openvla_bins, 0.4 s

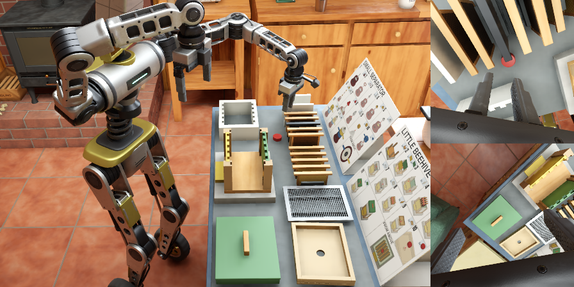R -54 -153 1128, 4 79 61, 51 -54 67, 110. L 279 -142 1621, -4 75 66, -62 50 -60, 27. Base. Camera 1877, -4 -79 -61

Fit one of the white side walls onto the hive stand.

128 128 128 128 128 128 255 154 100 176 121 89 89 62 128 128 128
